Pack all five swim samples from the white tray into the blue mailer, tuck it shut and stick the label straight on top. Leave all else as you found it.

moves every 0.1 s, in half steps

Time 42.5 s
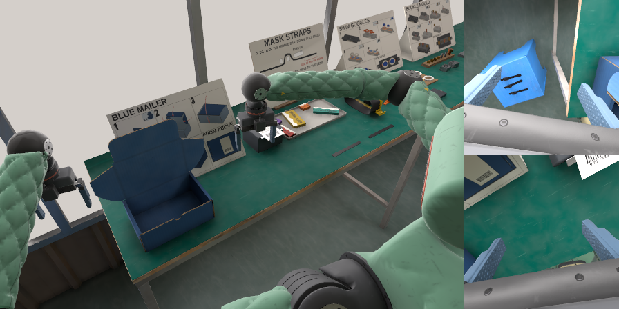C540 R516667458500600500595500530110e640628477 L382663387500600500595500531110e405644268

R502498499 L503496498
E490499
E466497
R503496498 L502496499 E432494
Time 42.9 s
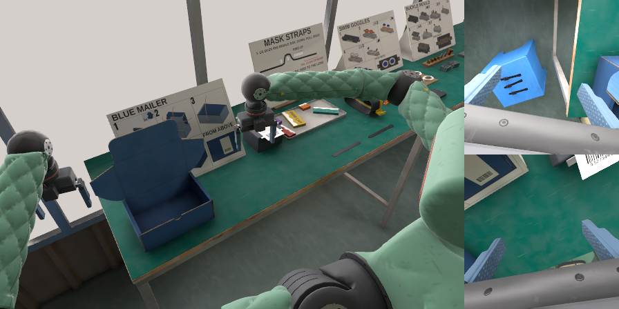C540 R516667458500600500595500530110e640628477 L382663387500600500595500531110e405644268

E400491
E381489
E379488
E396490
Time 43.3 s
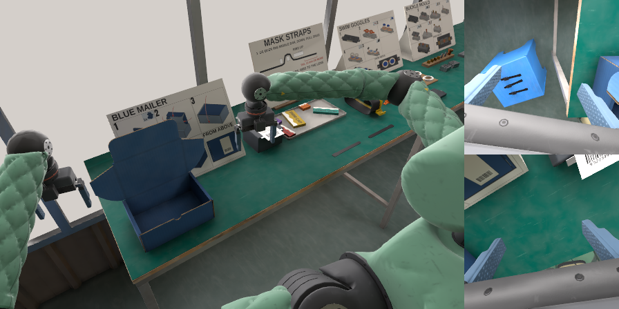C540 R516667458500600500595500530110e640628477 L382663387500600500595500531110e405644268

E429493
hold
hold
hold
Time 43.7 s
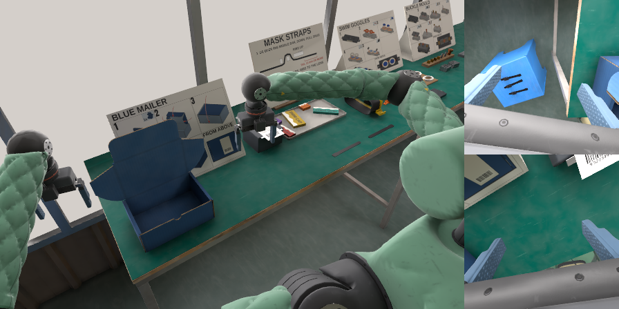C540 R516667458500600500595500530110e640628477 L382663387500600500595500531110e405644268

hold
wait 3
R504498499 L504496501 B500500501
R506498502 L504496508 B500499503
R509496505500502500500 L503496516500502500500 B500497505
